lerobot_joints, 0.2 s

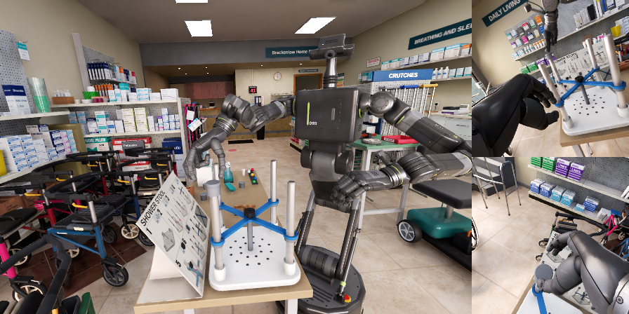R joints 81 -1 -50 35 25 -68 77, 749 -58 357, 26 34 -90, 79 -61 0, 57, tips 15 10 124, 24 83 125, 6 83 125, -10 41 63, -22 40 58. L joints 13 57 -22 110 95 -30 -24, 460 202 248, 27 -54 -80, -71 45 -54, 13, tips 15 -33 124, 21 -60 125, 4 -60 125, -12 -61 121, -28 -63 110. Torso joints 363. Base. Camera 1100 361 552, -72 -64 -26, -66 75 -4
{"right_j1.pos": 81.5, "right_j2.pos": -1.3, "right_j3.pos": -50.2, "right_j4.pos": 35.3, "right_j5.pos": 24.9, "right_j6.pos": -68.4, "right_j7.pos": 76.7, "right_grip.pos": 60, "right_thumb_x.pos": 15.2, "right_thumb_y.pos": 10.5, "right_thumb_z.pos": 124.2, "right_index_x.pos": 23.8, "right_index_y.pos": 82.7, "right_index_z.pos": 125.4, "right_middle_x.pos": 6.3, "right_middle_y.pos": 82.7, "right_middle_z.pos": 125.2, "right_ring_x.pos": -9.7, "right_ring_y.pos": 41.0, "right_ring_z.pos": 63.3, "right_little_x.pos": -21.7, "right_little_y.pos": 39.7, "right_little_z.pos": 57.8, "left_j1.pos": 12.7, "left_j2.pos": 57.1, "left_j3.pos": -21.6, "left_j4.pos": 110.5, "left_j5.pos": 95.4, "left_j6.pos": -29.7, "left_j7.pos": -23.9, "left_grip.pos": 13, "left_thumb_x.pos": 14.6, "left_thumb_y.pos": -32.6, "left_thumb_z.pos": 124.3, "left_index_x.pos": 21.0, "left_index_y.pos": -60.3, "left_index_z.pos": 125.5, "left_middle_x.pos": 4.1, "left_middle_y.pos": -60.3, "left_middle_z.pos": 125.4, "left_ring_x.pos": -12.4, "left_ring_y.pos": -60.9, "left_ring_z.pos": 121.1, "left_little_x.pos": -27.8, "left_little_y.pos": -62.8, "left_little_z.pos": 109.5, "t1.pos": 362.6, "forward.pos": 0.0, "left.pos": 0.0, "turn_left.pos": 0.0}

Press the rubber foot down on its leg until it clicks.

{"right_j1.pos": 85.1, "right_j2.pos": -3.9, "right_j3.pos": -54.3, "right_j4.pos": 23.5, "right_j5.pos": 30.5, "right_j6.pos": -61.3, "right_j7.pos": 73.7, "right_grip.pos": 60, "right_thumb_x.pos": 15.1, "right_thumb_y.pos": 10.7, "right_thumb_z.pos": 124.3, "right_index_x.pos": 24.4, "right_index_y.pos": 82.7, "right_index_z.pos": 125.3, "right_middle_x.pos": 6.3, "right_middle_y.pos": 82.4, "right_middle_z.pos": 125.2, "right_ring_x.pos": -9.7, "right_ring_y.pos": 41.1, "right_ring_z.pos": 65.1, "right_little_x.pos": -21.4, "right_little_y.pos": 39.8, "right_little_z.pos": 58.1, "left_j1.pos": 12.3, "left_j2.pos": 56.5, "left_j3.pos": -21.7, "left_j4.pos": 109.8, "left_j5.pos": 95.7, "left_j6.pos": -29.7, "left_j7.pos": -25.1, "left_grip.pos": 13, "left_thumb_x.pos": 14.8, "left_thumb_y.pos": -32.8, "left_thumb_z.pos": 124.3, "left_index_x.pos": 21.0, "left_index_y.pos": -60.1, "left_index_z.pos": 125.7, "left_middle_x.pos": 4.1, "left_middle_y.pos": -60.4, "left_middle_z.pos": 125.5, "left_ring_x.pos": -12.4, "left_ring_y.pos": -60.1, "left_ring_z.pos": 121.8, "left_little_x.pos": -27.7, "left_little_y.pos": -62.8, "left_little_z.pos": 109.6, "t1.pos": 367.9, "forward.pos": 0.0, "left.pos": 0.1, "turn_left.pos": 0.0}
